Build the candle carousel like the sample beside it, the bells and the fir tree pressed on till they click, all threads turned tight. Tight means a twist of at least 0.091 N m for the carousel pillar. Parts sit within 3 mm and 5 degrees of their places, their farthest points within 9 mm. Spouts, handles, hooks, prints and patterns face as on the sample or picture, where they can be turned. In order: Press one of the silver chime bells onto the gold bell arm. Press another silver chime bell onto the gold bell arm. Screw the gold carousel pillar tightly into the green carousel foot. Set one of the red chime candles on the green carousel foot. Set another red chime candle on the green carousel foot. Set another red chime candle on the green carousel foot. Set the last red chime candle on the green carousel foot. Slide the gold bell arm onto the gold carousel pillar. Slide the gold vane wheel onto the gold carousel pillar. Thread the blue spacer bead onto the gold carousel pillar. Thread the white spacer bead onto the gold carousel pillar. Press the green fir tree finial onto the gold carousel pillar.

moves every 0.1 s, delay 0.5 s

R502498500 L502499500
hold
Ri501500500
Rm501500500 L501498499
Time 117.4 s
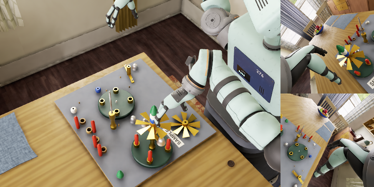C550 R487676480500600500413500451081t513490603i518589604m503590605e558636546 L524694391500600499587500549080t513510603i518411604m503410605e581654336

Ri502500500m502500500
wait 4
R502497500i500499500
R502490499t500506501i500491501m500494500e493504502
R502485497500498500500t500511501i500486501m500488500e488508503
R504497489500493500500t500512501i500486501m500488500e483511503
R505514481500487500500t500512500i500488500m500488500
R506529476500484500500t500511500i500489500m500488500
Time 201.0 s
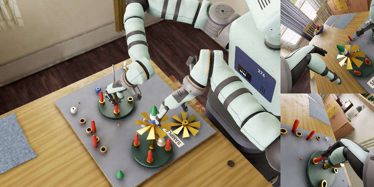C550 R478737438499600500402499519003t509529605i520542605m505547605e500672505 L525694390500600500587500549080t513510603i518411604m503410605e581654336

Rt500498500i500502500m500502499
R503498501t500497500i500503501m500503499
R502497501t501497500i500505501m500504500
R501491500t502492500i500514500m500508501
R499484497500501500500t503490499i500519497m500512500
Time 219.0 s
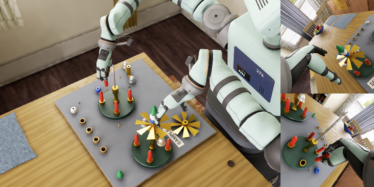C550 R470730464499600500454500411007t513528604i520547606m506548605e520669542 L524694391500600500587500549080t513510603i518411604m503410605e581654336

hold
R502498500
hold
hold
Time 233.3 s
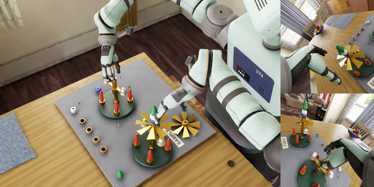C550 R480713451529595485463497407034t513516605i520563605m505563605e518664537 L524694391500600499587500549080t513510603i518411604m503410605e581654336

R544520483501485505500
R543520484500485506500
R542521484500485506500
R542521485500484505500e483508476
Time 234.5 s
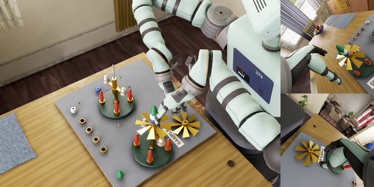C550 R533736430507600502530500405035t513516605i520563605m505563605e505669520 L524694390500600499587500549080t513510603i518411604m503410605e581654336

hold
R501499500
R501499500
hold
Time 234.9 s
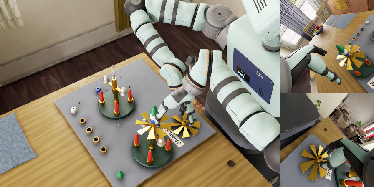C550 R544748426500600500547500412035t513516605i520563605m505563605e499679507 L524694390500600499587500549080t513510603i518411604m503410605e581654336

hold
R501503501t500506500i500495500m500496500
R501507501
R501508500i500495500m500496501
R500507500t500505500i500495500m500496501
Rt500504500i500495500m500495500
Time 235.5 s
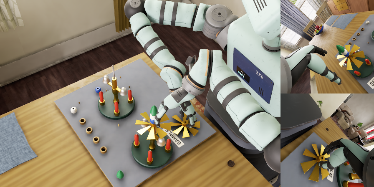C550 R545750426500600500548500412035t513516605i520563605m505563605e499681506 L524694390500600499587500549080t513510603i518411604m503410605e581654336

R502500500t500504500i500495500m500494500
R502499500t500504500i500494500m500494500
Rt500501500i500499500m500499500
Rt500507498i499497499m500498498
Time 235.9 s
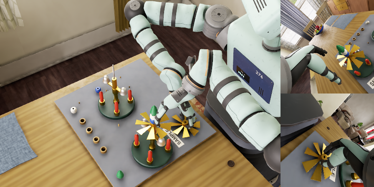C550 R545753426500600500548500412024t513521605i520558605m505559605e499684506 L524694390500600499587500549080t513510603i518411604m503410605e581654336

Rt501514496i499495498m500495497
Rt501517494i499493497m500493496
hold
Rt501514496m499492497
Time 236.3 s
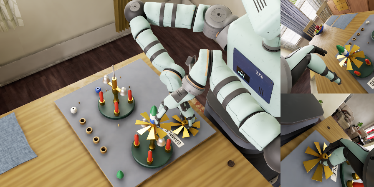C550 R545754426500600500548500412017t513524605i521553606m505554606e499685506 L524694390500600499587500549080t513510603i518411604m503410605e581654336

Rt501513496
R501497500
R501490500i498494499
R500482500
R495471502500501500500
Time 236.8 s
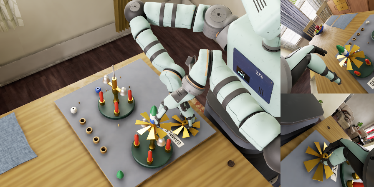C550 R544754427500600500548500412014t513526604i521552605m506554605e499685506 L524694390500600499587500549080t513510603i518411604m503410605e581654336

R489462505500502500500
R481459509500504500500
R474459512500506500500t501515495i499492497m501491497
R470461513500507500500
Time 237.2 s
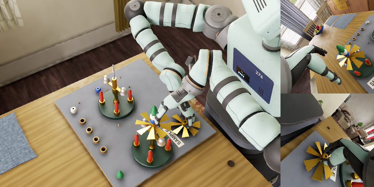C550 R544752427500600500548500412014t513526604i520552605m504554605e499683506 L524694390500600499587500549080t513510603i518411604m503410605e581654336

R469463513500508500500
R469463514500511500500i499493498
R470463514500513500500
R470463514500515500500
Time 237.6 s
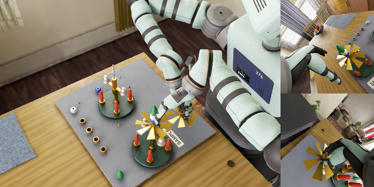C550 R539737429500600500545500411014t513526604i520552605m504554605e502671513 L524694390500600500587500549080t513510603i518411604m503410605e581654336

R470464514501516500500
R469465514501516500500e513490512
R467466514500515500500
R465468513500513500500
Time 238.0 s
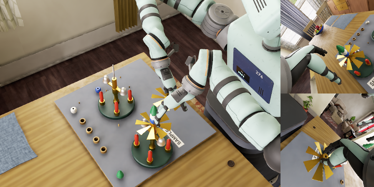C550 R525721435500600500533500405014t513526604i520551605m506554605e511662528 L524694391500600500587500549080t513510603i518411604m503410605e581654336

R463471512501511500500
R461472511501509501500
R459476511500508501500
R460487511500507501500
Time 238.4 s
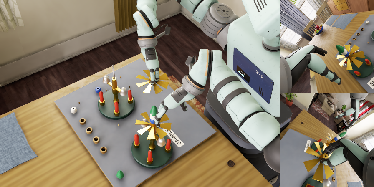C550 R511705442500600500510500400014t513526604i520551605m506554605e519658536 L524694390500600499587500549080t513510603i518411604m503410605e581654336

R464499510500506501500
R477508506500504501500
R491513502501502501500
R499509500
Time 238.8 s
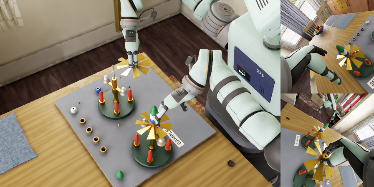C550 R494692448501600500492500400014t513526604i520551605m506554605e521656538 L524694391500600499587500549080t513510603i518411604m503410605e581654336

hold
R502499499
hold
hold
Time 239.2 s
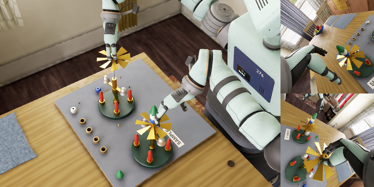C550 R478691452501600499483499401014t513526604i520551605m506554605e519657536 L524694391500600499587500549080t513510603i518411604m503410605e581654336

hold
R502502499499501501500
R503505499497502502500
R503505500498502501500
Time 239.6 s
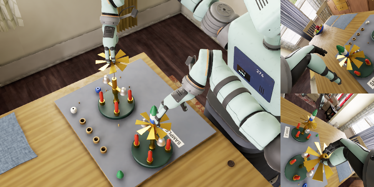C550 R478694452500600500483500401014t513526604i520551605m506554605e519658536 L524694391500600499587500549080t513510603i518411604m503410605e581654336

R502506500
R502510499
R501514499
R501516500
R502516500
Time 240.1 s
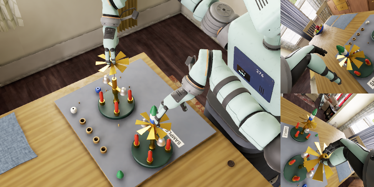C550 R478695452499600498481498402014t513526604i520551605m506554605e520658537 L524694390500600499587500549080t513510603i518411604m503410605e581654336

R502516500
R502516500
R501515499
R501515499
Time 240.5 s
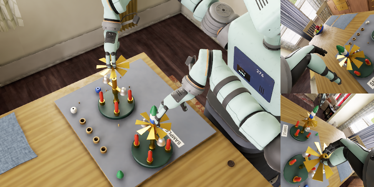C550 R478700452499600498480498402014t513526604i520551605m506554605e520659538 L524694391500600499587500549080t513510603i518411604m503410605e581654336

R502511500
R502507500
hold
hold
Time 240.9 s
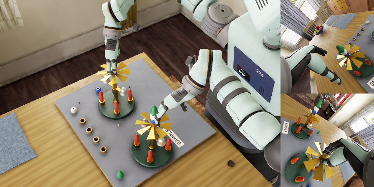C550 R478708452499600498480497402014t513526604i520551605m506554605e520661538 L524694391500600499587500549080t513510603i518411604m503410605e581654336

R501499500t501512496i499495498m499493497
R501500500t500504499i500498499m500497499
Rt500499500i500501500m500501500
Rt500499500i500501500
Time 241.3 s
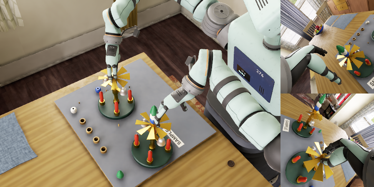C550 R478714452499600498480497402014t513526604i520551605m506554605e519662538 L524694391500600499587500549080t513510603i518411604m503410605e581654336

Rt500498500i500502500m500502500
R501498499t500498500i500503500m500502500
R501497499t500494500i500507500m500506500
R502495500t500491500i499510500m500509500
R502487500t500493500m500506500e500496498
R499480502500502500500e501493498
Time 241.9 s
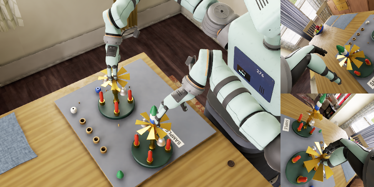C550 R478715452499600498480497402017t513524604i521553605m506555606e519662538 L524694391500600499587500549080t513510603i518411604m503410605e581654336

R487482512501507500500i500501500
R474489524501511500500
R467500531501514500500
R466512532501515499500
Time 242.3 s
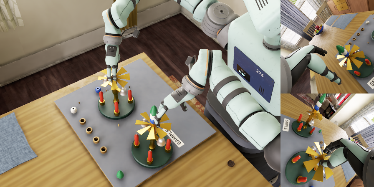C550 R478714452499600498480497402029t513519604i521559605m506561606e519662538 L524694391500600499587500549080t513510603i518411604m503410605e581654336

R473528525501513500500
R483541517501510500500
R491548509500507500500
R496552504500504501500
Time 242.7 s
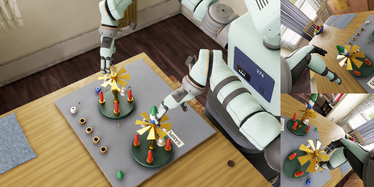C550 R471708458499600498471498404036t513515604i520564605m506564606e521660539 L524694390500600499587500549080t513510603i518411604m503410605e581654336

R499552502501502501500e488512490
R501548501500502501500
R501536500
R501524500
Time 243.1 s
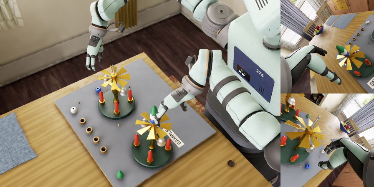C550 R459720469500600500453500412036t513515604i520563605m506564606e521663540 L524694391500600499587500549080t513510603i518411604m503410605e581654336

R502511500501500500500
hold
R502498499
hold
